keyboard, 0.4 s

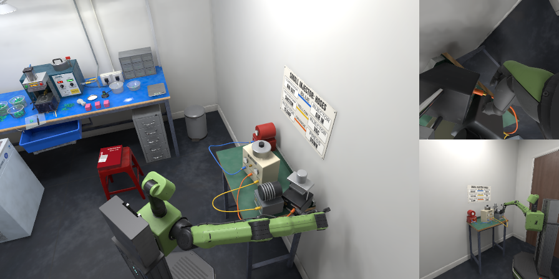R 360 1260 822, -39 33 86, 15 94 -30, 14, tips 17 26 107, 18 68 107, 7 44 74, -10 40 66. Base. Camera 2131, -5 65 76, 100 7 0

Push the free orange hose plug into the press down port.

> a31 r28 s43 i8 q4 j9
